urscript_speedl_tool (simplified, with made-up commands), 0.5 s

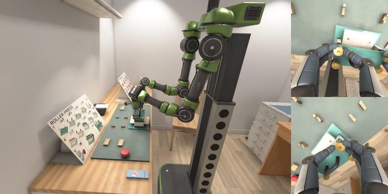R -50 542 1088, 0 100 0, 72 1 70, 21, tips 0 -19 143, 12 15 145, -12 22 147. L -58 545 951, 0 100 0, -3 0 100, 13, tips 0 15 144, 12 -13 145, -12 -16 146. Base. Camera 1510, 1 37 93, 100 -3 0

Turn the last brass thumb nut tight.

right: speedl(in_tool([0.000, 0.000, 0.000, 0.00, 0.00, 0.00]), a=5)
right: rq_move(243)
right: set_thumb([0.000, 0.000, 0.000])
right: set_index([0.000, -0.002, 0.000])
right: set_middle([0.000, 0.000, 0.000])
left: speedl(in_tool([0.000, 0.000, -0.005, 0.00, 0.00, 0.00]), a=5)
left: rq_move(227)
left: set_thumb([0.000, 0.052, 0.025])
left: set_index([0.000, -0.033, 0.012])
left: set_middle([0.000, -0.046, 0.019])
set_base([0.000, 0.000, 0.000])
